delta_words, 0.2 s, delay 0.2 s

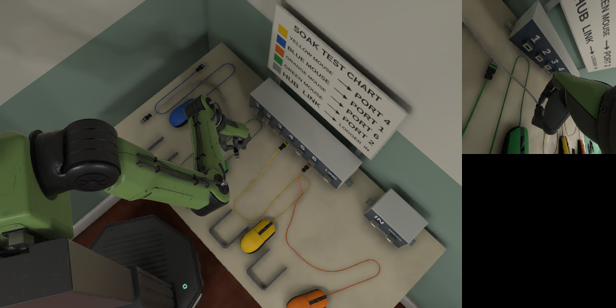R 0 1324 502, 3 89 -46, 95 12 30, 2, tips 18 35 106, 18 59 107, 6 45 62, -10 43 55. Base. Camera 1376, -1 94 35, 100 1 0

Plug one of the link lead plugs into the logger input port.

R right 29 up 5 near 7 tipaway 1 ccw 17 close 2t502510494i502492496m500499500r500500500
